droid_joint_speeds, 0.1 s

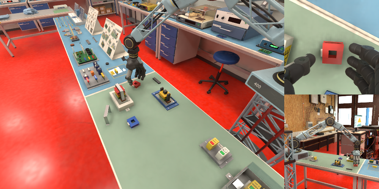R joints 34 55 -4 78 5 48 101, 709 -475 57, 1 1 -100, -77 -63 -1, 68, tips 0 -47 176, 30 44 178, 0 44 178, -30 44 178. Torso joints 567. Base. Camera 826 325 653, -15 -72 -68, -97 23 -3

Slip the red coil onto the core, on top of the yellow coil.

[0.00, 0.05, 0.00, -0.01, 0.01, -0.05, -0.01, 0.55, 0.000, 0.000, 0.000, 0.000, 0.000, 0.000, 0.000, 0.000, 0.000, 0.000, 0.000, 0.000, 0.000, 0.000, 0.000, 0.00]
